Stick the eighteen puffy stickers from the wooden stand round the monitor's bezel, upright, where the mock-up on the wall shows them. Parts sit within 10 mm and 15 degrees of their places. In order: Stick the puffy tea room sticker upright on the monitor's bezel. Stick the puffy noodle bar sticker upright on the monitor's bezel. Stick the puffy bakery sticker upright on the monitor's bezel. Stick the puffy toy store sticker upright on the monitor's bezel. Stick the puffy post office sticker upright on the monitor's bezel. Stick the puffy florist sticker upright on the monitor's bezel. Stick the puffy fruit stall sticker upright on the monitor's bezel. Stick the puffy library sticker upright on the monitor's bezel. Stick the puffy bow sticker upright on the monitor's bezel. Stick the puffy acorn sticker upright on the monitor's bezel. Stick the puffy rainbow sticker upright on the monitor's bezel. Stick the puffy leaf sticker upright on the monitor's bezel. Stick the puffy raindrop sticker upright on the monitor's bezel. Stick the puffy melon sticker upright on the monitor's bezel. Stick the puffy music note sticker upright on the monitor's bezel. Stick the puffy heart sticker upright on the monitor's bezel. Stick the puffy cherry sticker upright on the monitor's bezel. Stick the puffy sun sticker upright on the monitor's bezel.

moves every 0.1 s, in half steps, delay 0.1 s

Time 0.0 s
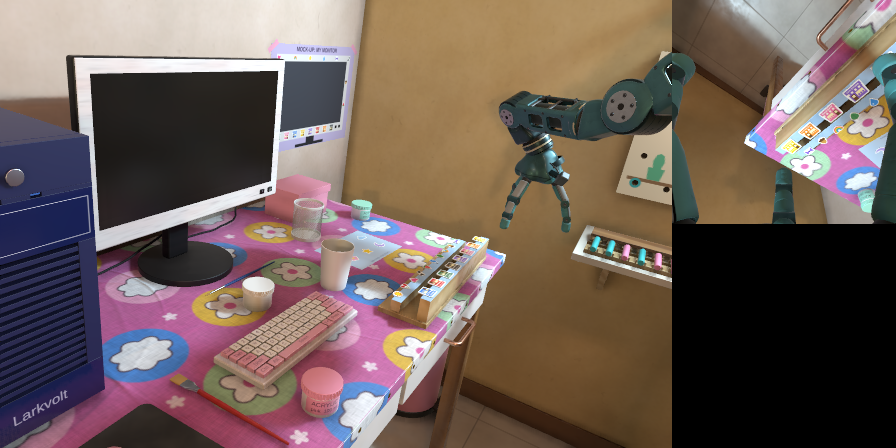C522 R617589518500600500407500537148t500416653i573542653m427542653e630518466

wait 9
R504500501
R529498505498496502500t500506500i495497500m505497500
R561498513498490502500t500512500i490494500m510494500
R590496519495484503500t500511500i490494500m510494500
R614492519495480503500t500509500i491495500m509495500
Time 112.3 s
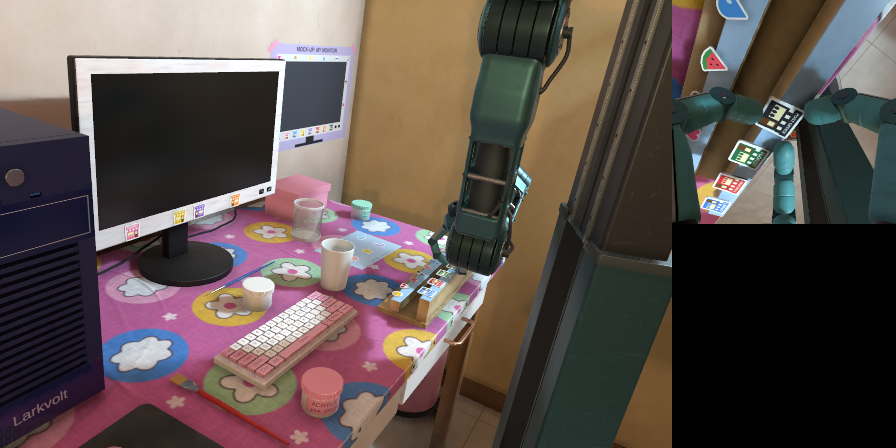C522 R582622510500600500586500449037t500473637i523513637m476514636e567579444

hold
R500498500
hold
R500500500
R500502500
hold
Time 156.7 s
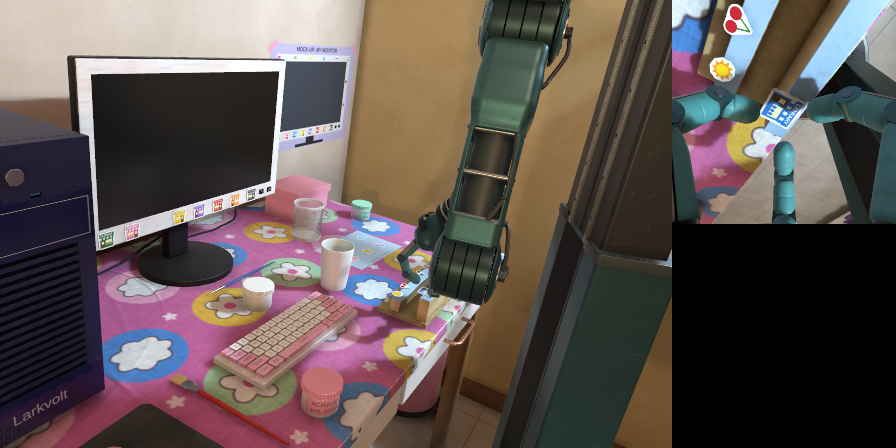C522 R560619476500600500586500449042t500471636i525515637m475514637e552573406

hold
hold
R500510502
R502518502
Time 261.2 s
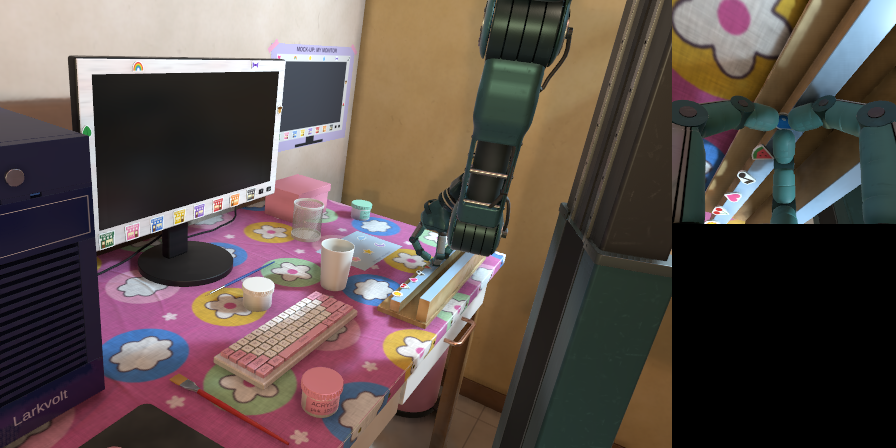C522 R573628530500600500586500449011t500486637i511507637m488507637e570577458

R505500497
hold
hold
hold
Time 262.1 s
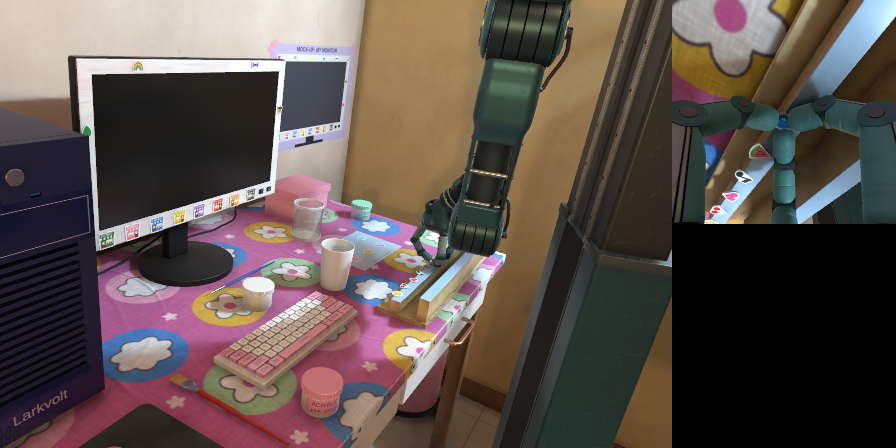C522 R573628530500600500586500449011t500486637i512507637m488507637e570577457

Ri502501500
hold
hold
R500496500
R500494500
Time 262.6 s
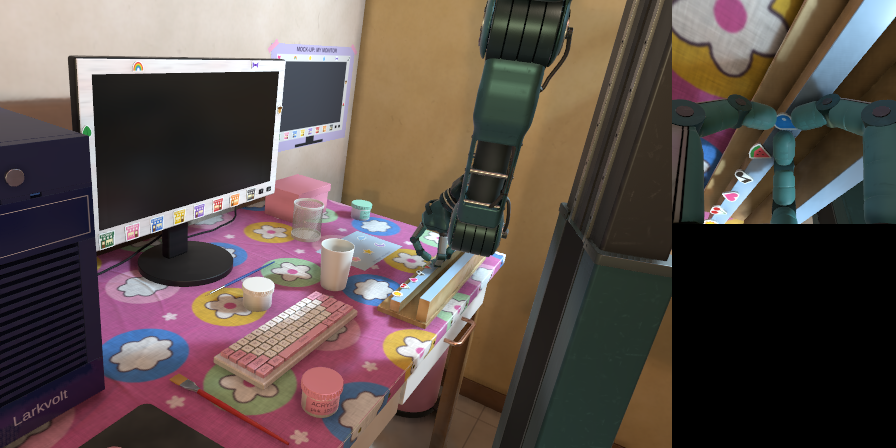C522 R573628529500600500586500449015t500484637i514508637m486508637e570577457

R500498500
R500504500
hold
hold
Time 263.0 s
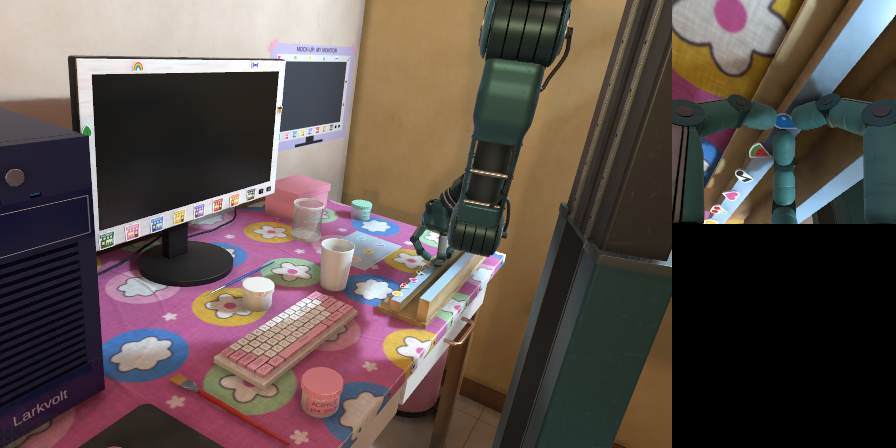C522 R573628530500600500586500449015t500484637i514508637m486508637e570577457

hold
Rt500506500i495497500m505497500
hold
Rt500506499i495497499
Rt500502498i498499498m502499498
Rt500503496i496498496m504498496
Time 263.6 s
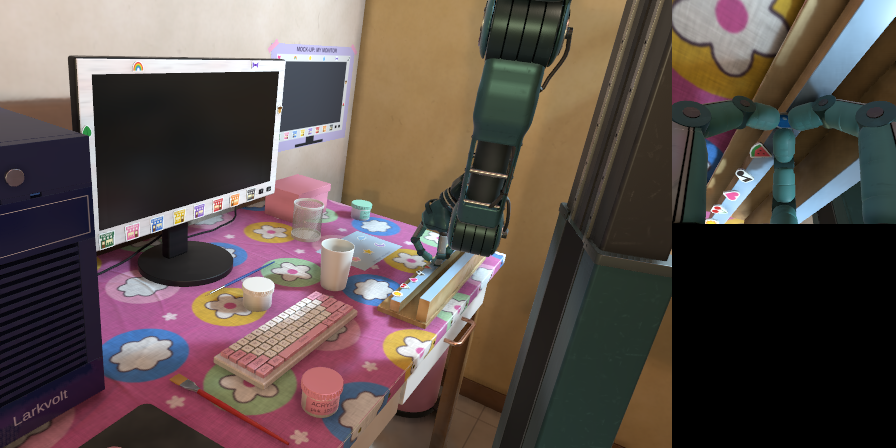C522 R573628530500600500586500449010t500487638i511507638m488507638e570577457

Rt500503497
Ri496498497
hold
hold
R500496500
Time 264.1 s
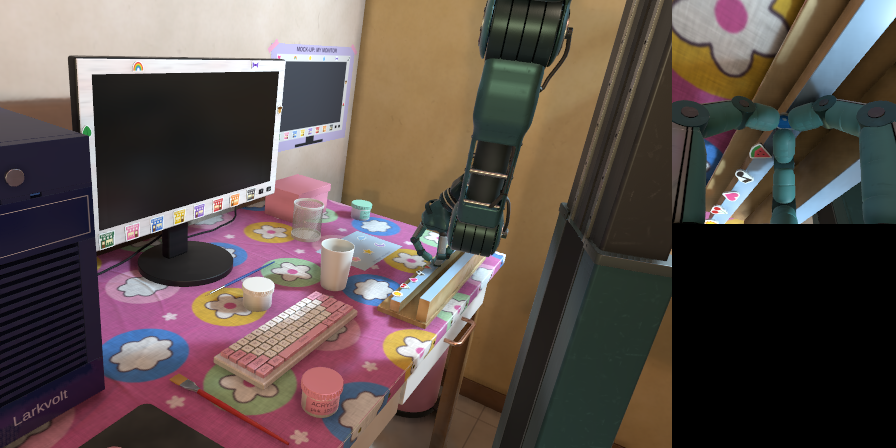C522 R573628530500600500586500449010t500487637i511507637m488507637e570577457

R500488500500498498500
R496468499507490495500
R488448498514482490500
R472432497523472486500
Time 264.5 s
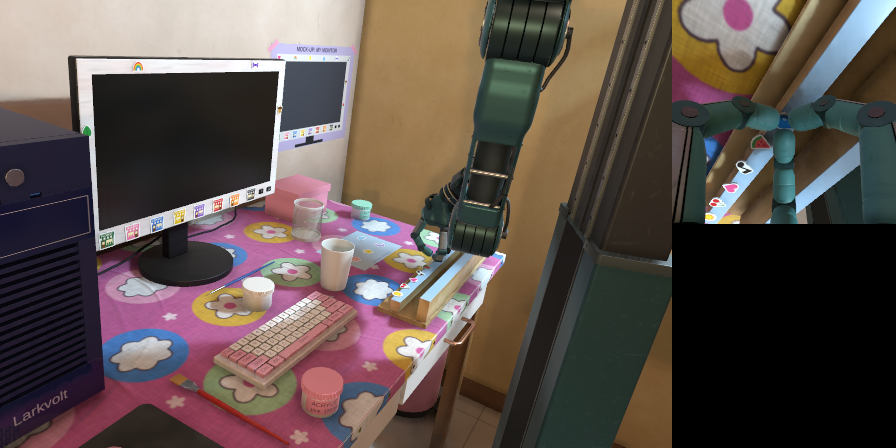C522 R572622530503600506589499455010t500487637i511507637m488507637e569577456

R456424498528464483500
R438428497530458481500
R425434498532456482500
R419438499532454482500
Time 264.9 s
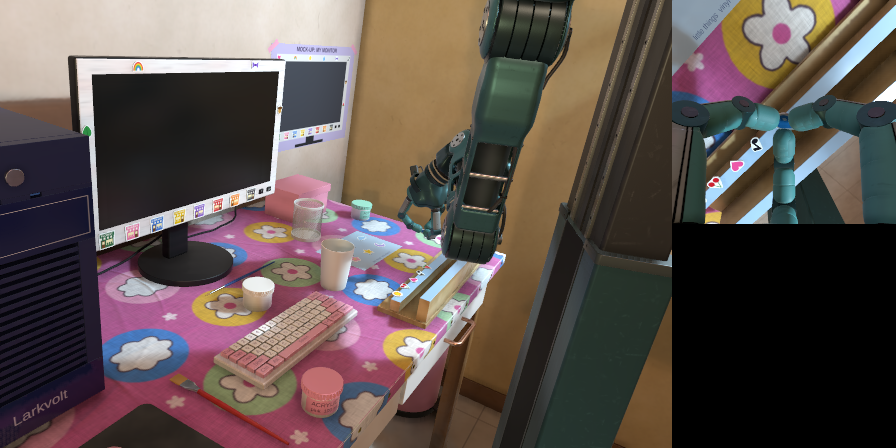C522 R560606530512594531598493483010t500487637i511507637m488507637e565579450

R417440497532454482500
R415442496534454482500
R416442494534454482500
R418440495534456484500
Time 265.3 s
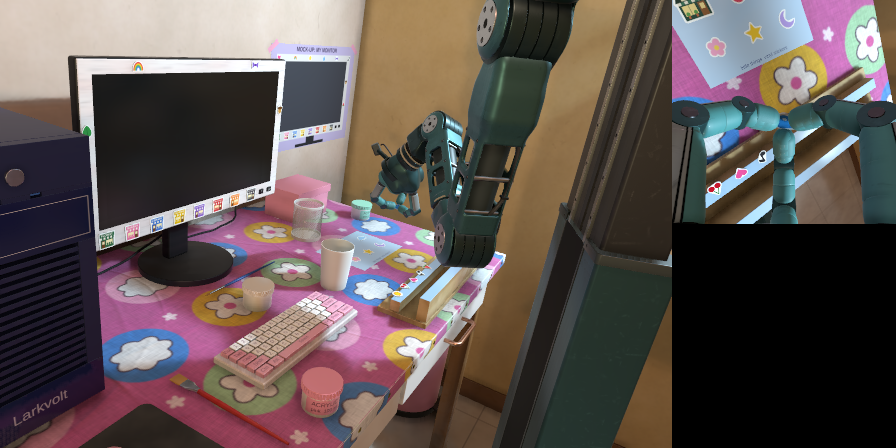C522 R541592530510581557597479514010t500487637i511507637m488507637e562579446

R418440493534456484500
R416442491534456484500
R414440490534456484500
R415440488534456484500
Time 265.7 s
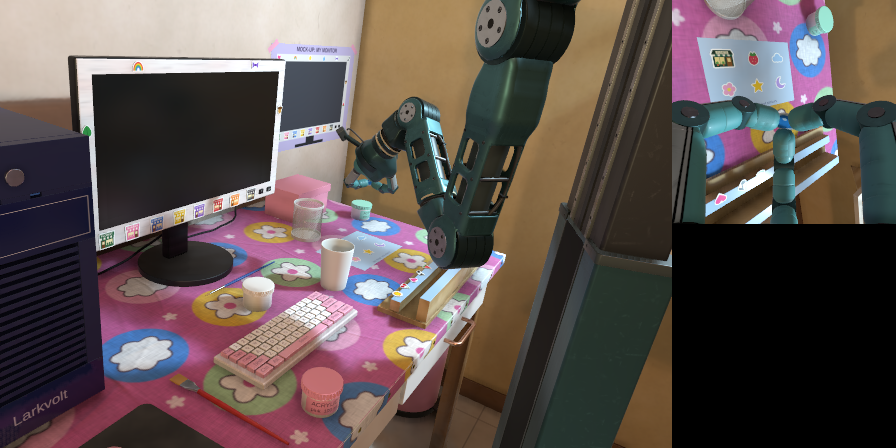C522 R522579529496564577584460537010t500487637i511507637m488507637e560579446

R415440486535456484500
R417440485535458484500
R417440485535458484500
R416440482535458484500
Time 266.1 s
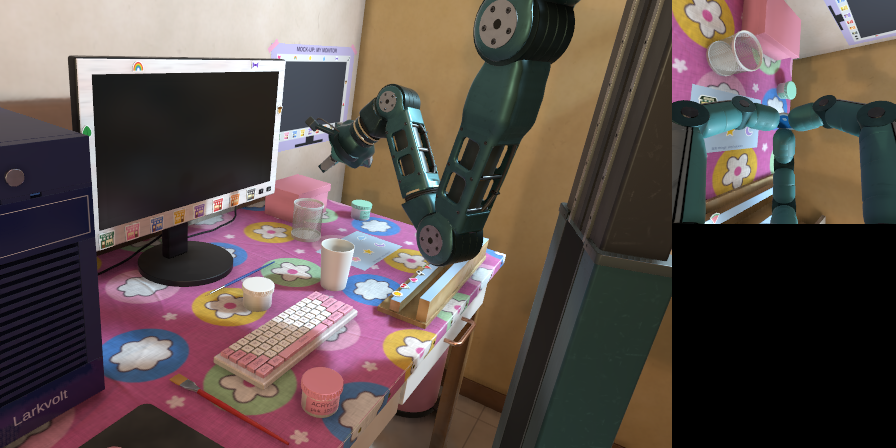C522 R503565526476543587564439547010t500487637i511507637m488507637e555578449

R417440478535460484500
R419438477538460483500
R419436475538460483500
R420436473537462485500
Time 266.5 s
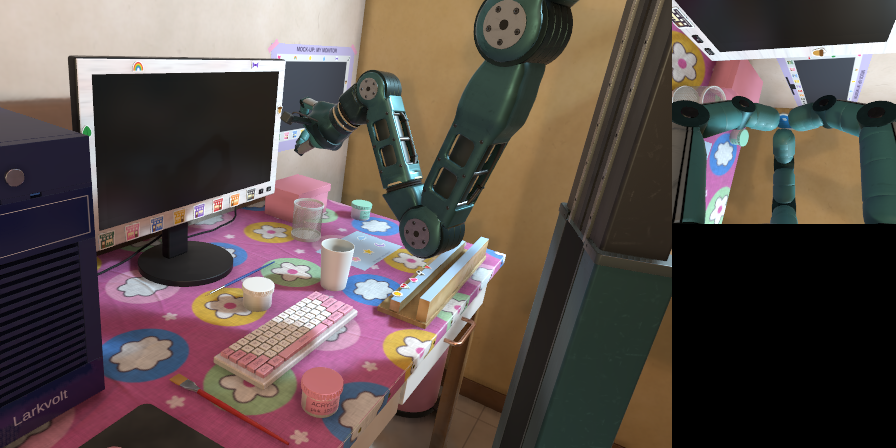C522 R485550521454523586541419543010t500487637i511507637m488507637e547576452

R420436471539462485500
R422436469539462485500
R422438471537462485500
R421442477537464485500
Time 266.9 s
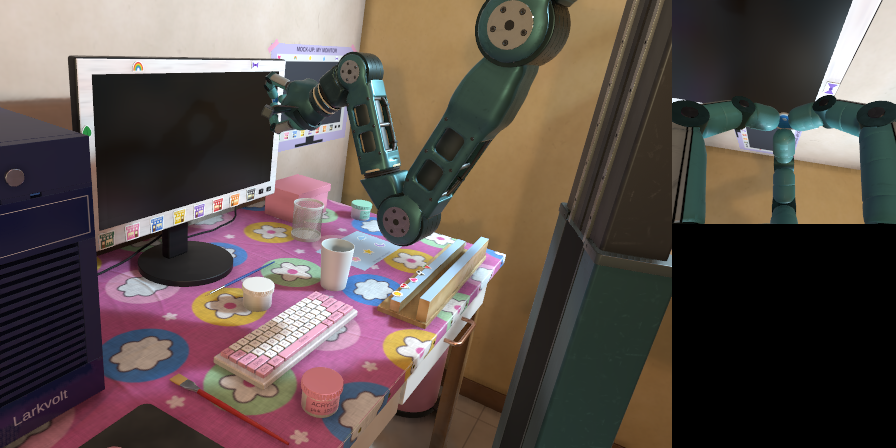C522 R467536514433506574520406526010t500487637i511507637m488507637e536573456

R420450483535466484500
R425462496531470485500
R435474508527476487500
R448486517520482490500
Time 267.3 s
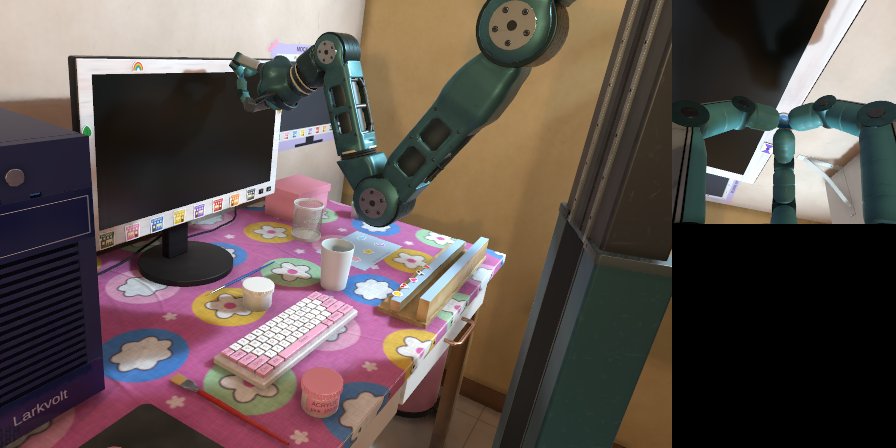C522 R450527512418499558505400505010t500487637i511507637m488507637e526567461

R462492517514488492500
R480496510507494495500
R493498503502498498500
hold
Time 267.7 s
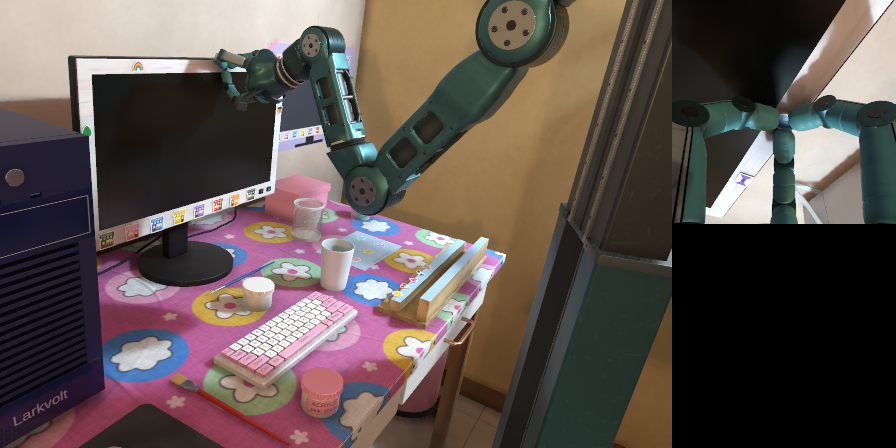C522 R444526515415498553501400499010t500487637i511507637m488507637e524565464

hold
R497500504
R493500505
R493500505
hold
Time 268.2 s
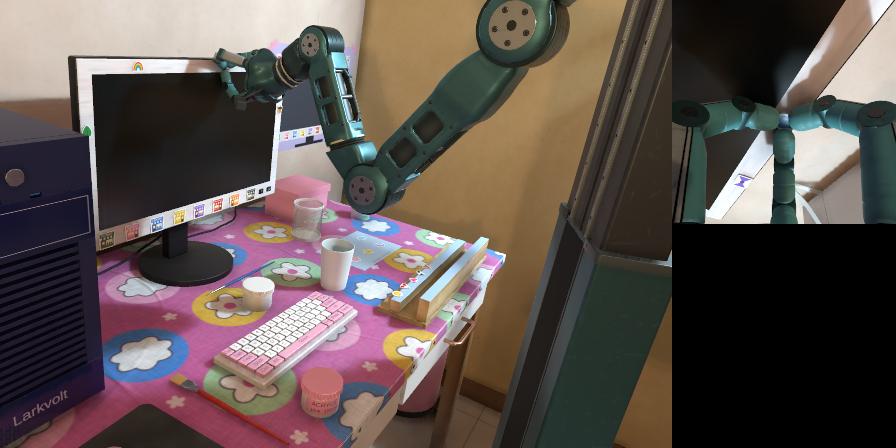C522 R444526515415498553501400499010t500487637i511507637m488507637e523564464

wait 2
Ri495497496m506497496
Rt500505497i492496495m508495494
Rt500506496i491495493m509495493
hold
R498500502
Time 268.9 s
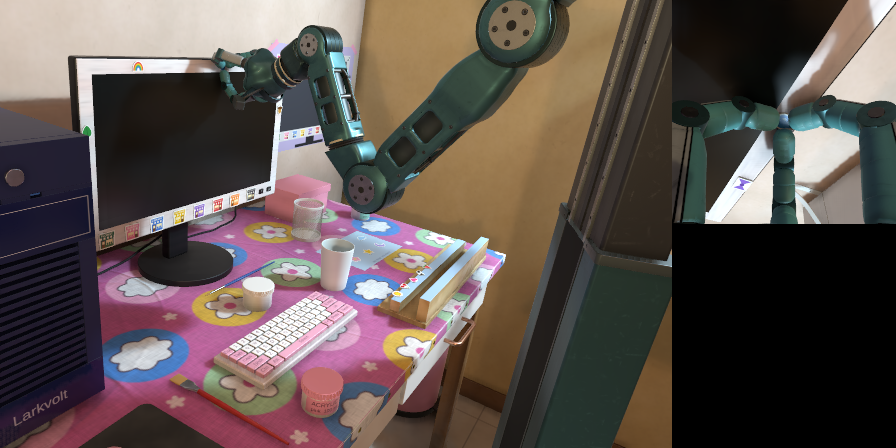C522 R443526515415498553501400499010t500487637i511507637m488507637e523564464

R495500503
Rt500507496m510495493
Ri489494492m511494492
Rt500508495m512493491
Ri488494491
R498502502
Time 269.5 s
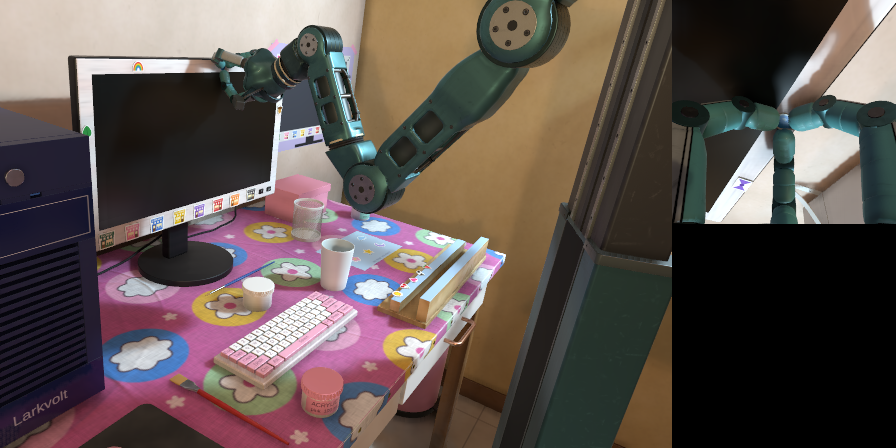C522 R443526515415498553502400499010t500487637i512507637m488507637e523564464

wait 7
R498500502
Rt500504498i494497496m506497496
Rt500499500i499500500m501500500
Ri501501500m499501500
hold
Rt500499500
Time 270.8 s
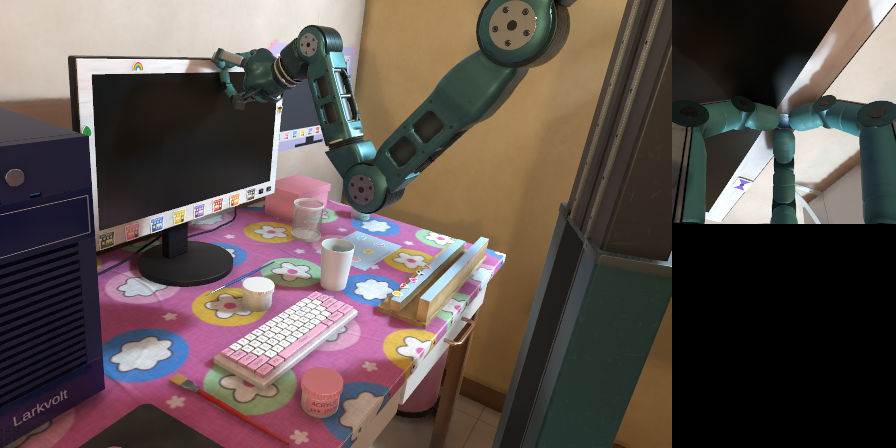C522 R443526516415498553501400499011t500486637i512507637m488507637e523564464

R500500500
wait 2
R503500496t500496500i503502500m497502500
R509500494498500500500t500495500
R527504485491506504500t500497500m498501500
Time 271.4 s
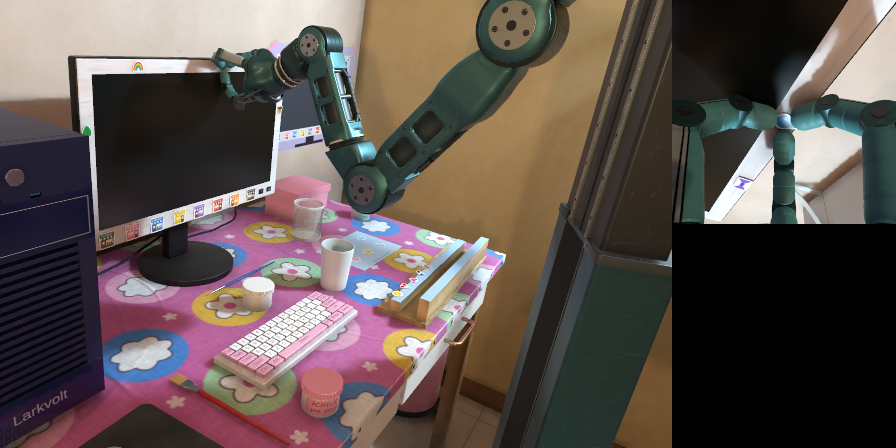C522 R444526515415499553501400500018t500482637i514508637m485509637e523564464

R548508481484514509500
R568520482475522514500t500501500
R579534490466530516500
R583548503463534515500
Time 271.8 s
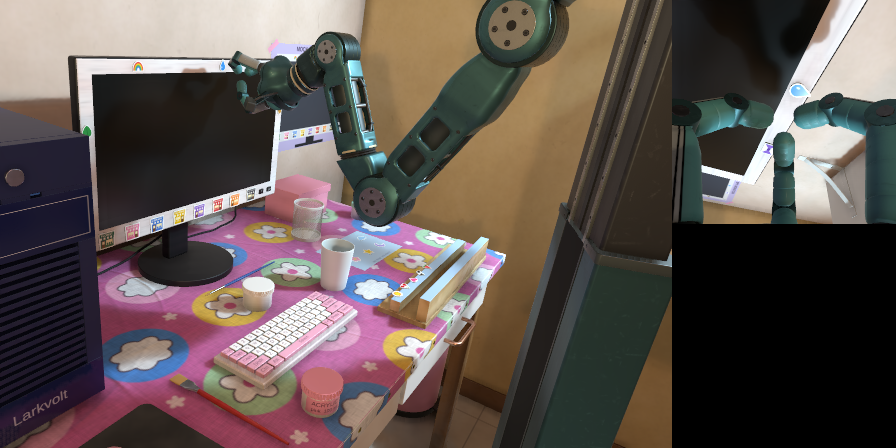C522 R458531512424502565512402517019t500482637i515509637m485509637e531570459

R580558517460536517500
R577564524460538517500
R576566526461538515500
R577566524461538515500
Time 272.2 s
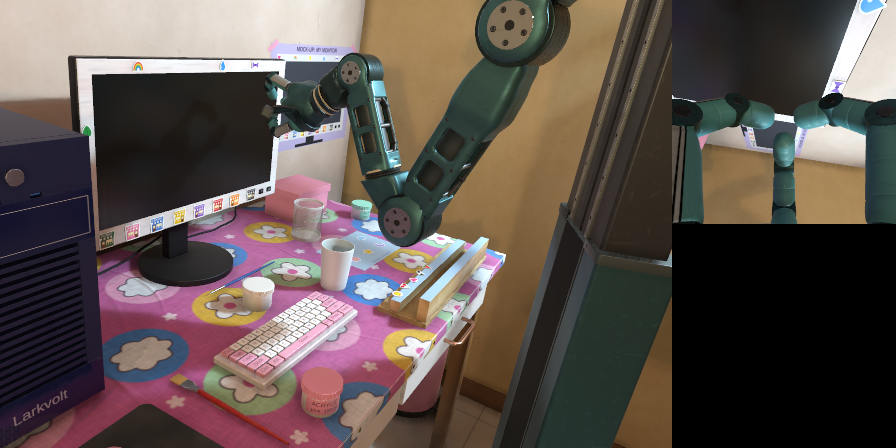C522 R476545517444516581531413538019t500482637i515509637m485509637e542575454

R575564522462538517500
R575564522462540517500
R578564521461540515500
R578562517463540515500
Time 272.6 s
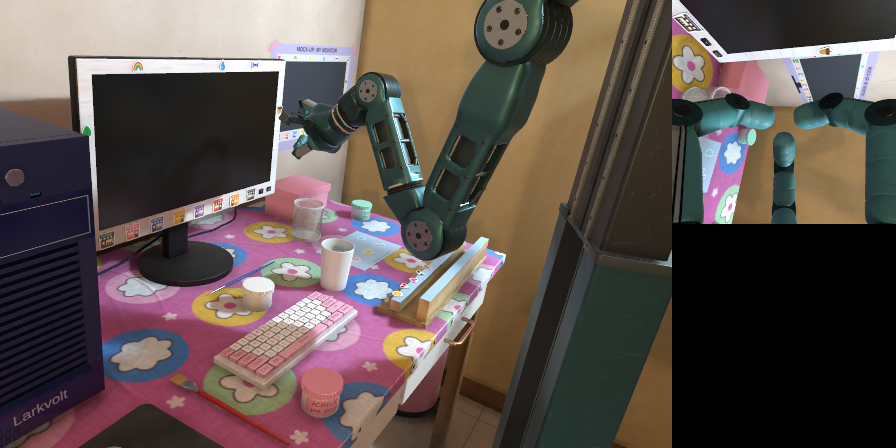C522 R493559522466535587554432549019t500482637i515509637m485509637e552578449

R579560515463540515500
R579560511463542515500
R580560509465542516500
R582558507465542516500
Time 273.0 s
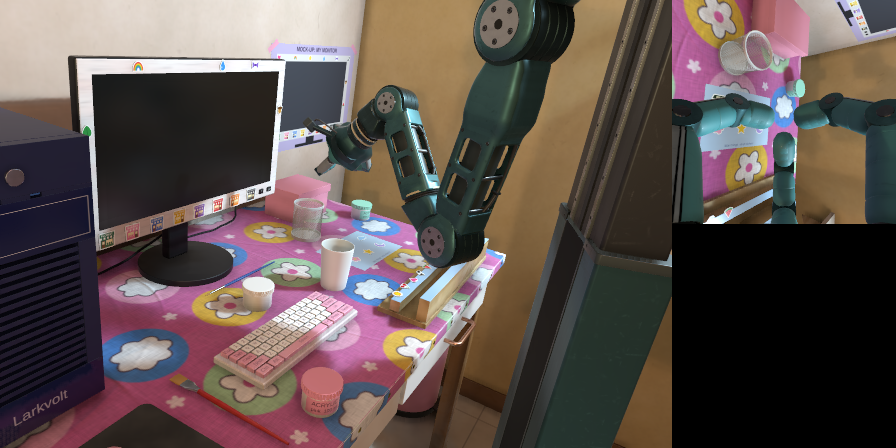C522 R512573524487556582576453544019t500482637i515509637m485509637e558579445

R582558505464544518500
R581558503465544516500
R581556503465544516500
R581556501466546516500
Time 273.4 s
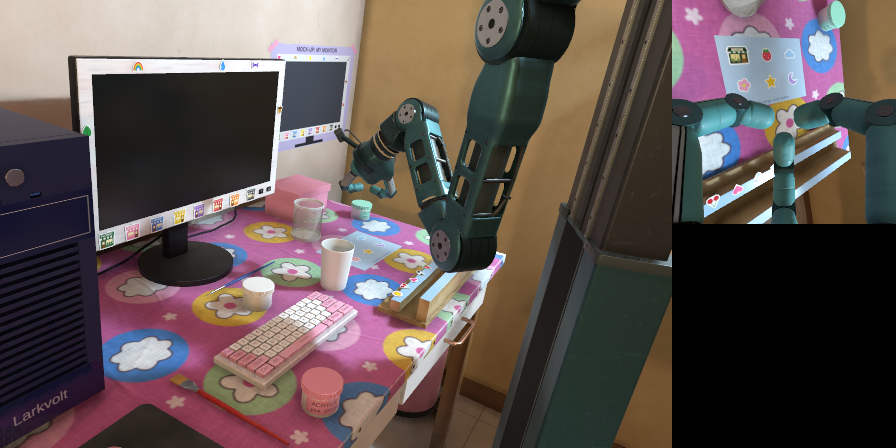C522 R530586524503576565593474526019t500482637i515509637m485509637e562579443

R582558497466546516500
R580558497466546516500
R580556497466546516500
R578556496466546516500
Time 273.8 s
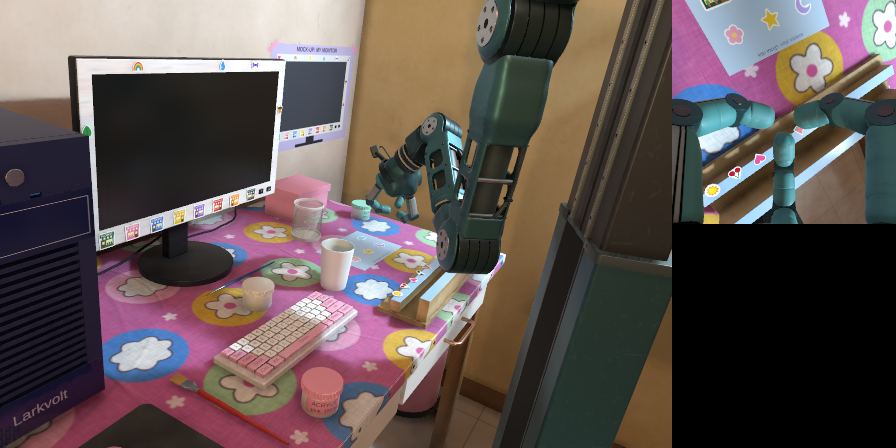C522 R548599523511591541599490497019t500482637i515509637m485509637e563579442

R576558496466546516500
R570560497468544517500
R562562495470542517500
R543562498475536516500
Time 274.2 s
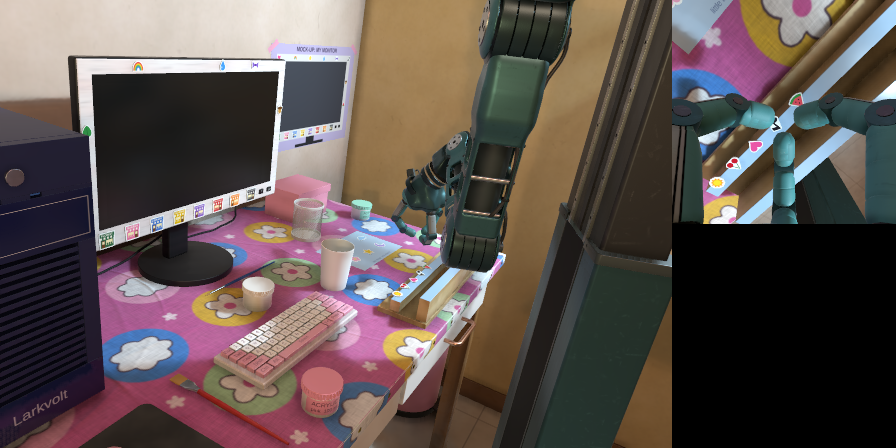C522 R563613521507599514594499465019t500482637i515509637m485509637e565579446

R527560499479528512500
R514552501484520509500
R508542499489514506500
R504522499
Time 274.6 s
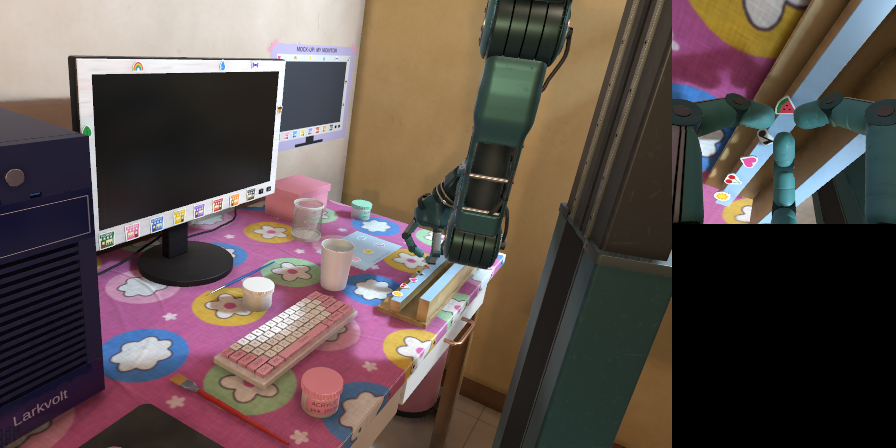C522 R567625520500600500587500450019t500482637i515509637m485509637e567579448

R502506500500502500500
hold
hold
R498508500
R500518500
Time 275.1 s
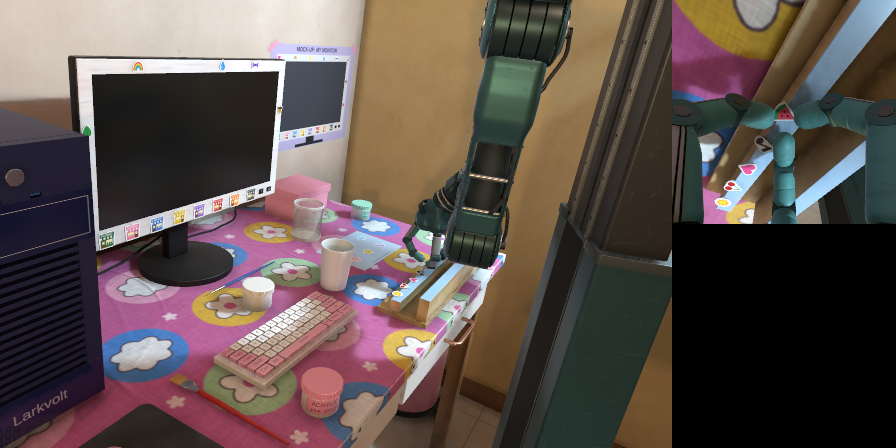C522 R567626520500600500586500449019t500482637i515509637m485509637e567579448

R500516500
R500510500
hold
R500502500
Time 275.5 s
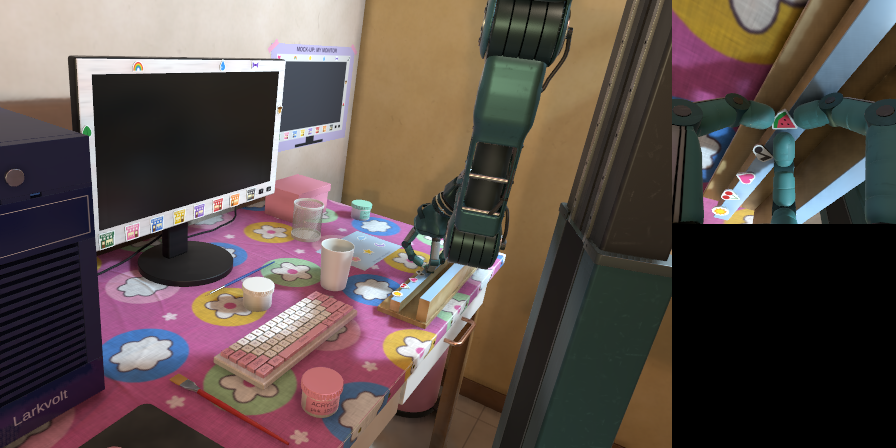C522 R567628520500600500586500449019t500482637i515509637m485509637e567579448

hold
Ri499500500
hold
R500498500
R500494500
R500496502
R500502502
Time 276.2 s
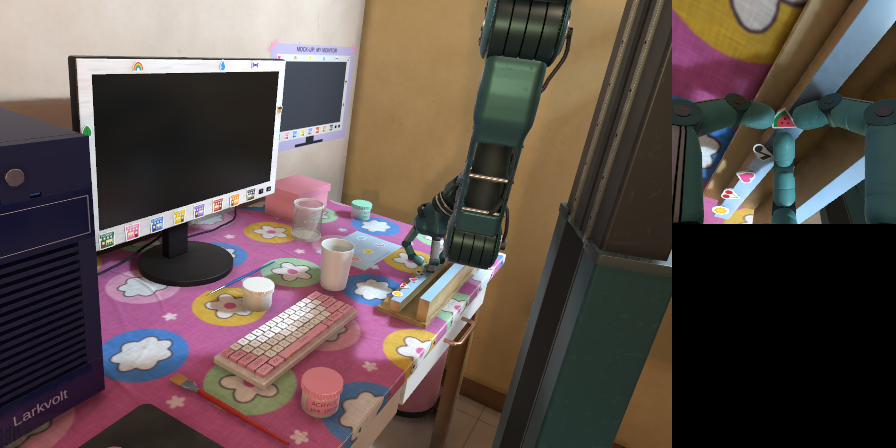C522 R567628521500600500586500449018t500482637i515508636m485509637e567579448

hold
hold
hold
R500496498
hold
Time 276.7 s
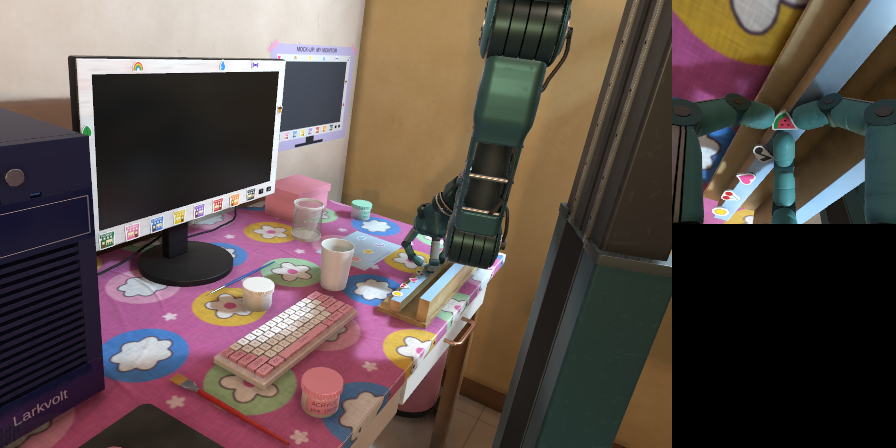C522 R567628521500600500586500449018t500482637i515508636m485509637e567579448

hold
R500502500
R500504500
hold
